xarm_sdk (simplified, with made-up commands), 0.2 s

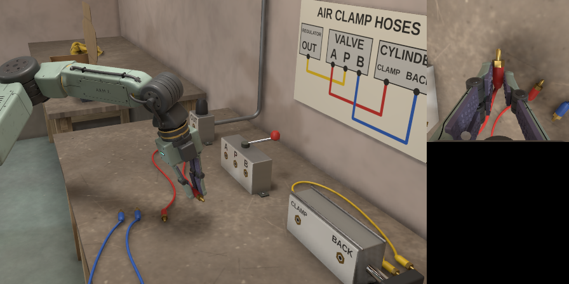R 684 47 89, 26 -1 -97, -96 -13 -25, 14. Base. Camera 371 -741 579, 38 83 -40, 91 -42 0
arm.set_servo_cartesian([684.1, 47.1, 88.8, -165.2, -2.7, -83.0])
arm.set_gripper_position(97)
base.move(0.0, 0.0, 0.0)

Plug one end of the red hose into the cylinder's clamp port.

arm.set_servo_cartesian([691.6, 28.3, 96.4, -162.4, -5.4, -75.0])
arm.set_gripper_position(1)
